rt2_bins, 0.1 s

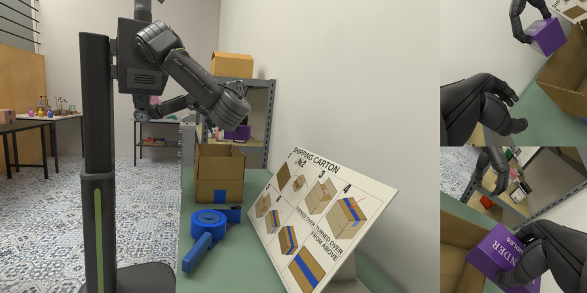R 449 -56 1042, 8 -1 -100, 60 80 4, 52, tips 13 5 105, 18 69 105, 4 69 105, -10 69 103, -23 68 92. L 427 133 1008, 19 -15 -97, -78 58 -24, 30, tips 13 -18 104, 18 -61 105, 4 -60 105, -10 -61 102, -23 -63 92. Base. Camera -46 -993 1165, 40 90 -20, 92 -40 6

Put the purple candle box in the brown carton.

0 118 133 120 129 131 135 137 128 128 128 128 128 128 128 128 128 128 128 128 128 128 128 128 128 128 128 128 128 161 128 128 128 128 128 128 128 128 128 128 128 128 128 128 128 128 128 128
